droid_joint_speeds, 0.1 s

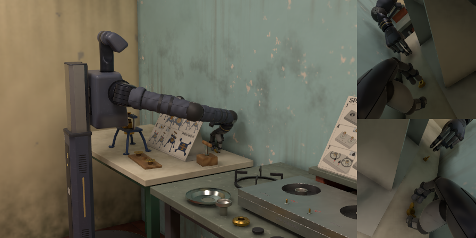R joints 75 35 -89 63 122 -64 -80, 594 -158 779, 2 4 -100, -9 99 4, 34, tips 15 22 124, 24 72 125, 7 72 125, -10 41 66, -21 39 60. L joints 64 41 -74 82 114 -56 -61, 550 99 813, -1 -22 -98, -8 97 -22, 35, tips 15 -22 124, 24 -71 126, 6 -72 125, -10 -40 66, -21 -39 59. Torso joints 616. Base. Camera -721 -2600 1482, 40 90 -19, 91 -41 -1

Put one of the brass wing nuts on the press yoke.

[0.06, -0.03, -0.07, 0.07, -0.14, 0.08, 0.13, 0.64, 0.000, 0.000, 0.000, 0.000, 0.000, 0.000, 0.000, 0.000, 0.000, 0.000, 0.000, 0.000, 0.000, 0.000, 0.000, 0.00, 0.00, 0.00, 0.00, 0.00, 0.00, 0.00, 0.64, 0.000, 0.000, 0.000, 0.000, 0.000, 0.000, 0.000, 0.000, 0.000, 0.000, 0.000, 0.000, 0.000, 0.000, 0.000, 0.000, 0.000, 0.000, 0.00]
